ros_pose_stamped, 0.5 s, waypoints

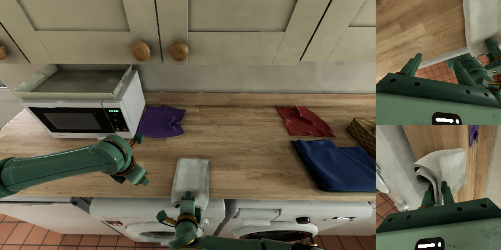R 328 -3 931, 81 -5 -58, 58 -3 81, 19. L 356 181 1069, 24 0 -97, -56 -82 -14, 80. Base. Head 0 46. Camera 99 0 1583, 70 0 -72, 0 -100 0
right_pose: {position: {x: 0.3278, y: -0.0025, z: 0.9306}, orientation: {x: 0.648, y: 0.610, z: 0.313, w: 0.332}}
right_gripper: {position: 0.0189}
left_pose: {position: {x: 0.3564, y: 0.1813, z: 1.0692}, orientation: {x: -0.947, y: 0.298, z: -0.117, w: 0.037}}
left_gripper: {position: 0.0796}
base: {forward: 0.0000, left: 0.0000, turn_left: 0.000}
head: {pan: 0.001, tilt: 0.799}

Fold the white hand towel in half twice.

right_pose: {position: {x: 0.3421, y: -0.0035, z: 0.9397}, orientation: {x: 0.647, y: 0.612, z: 0.311, w: 0.332}}
right_gripper: {position: 0.0097}
base: {forward: 0.0000, left: -0.0002, turn_left: 0.000}
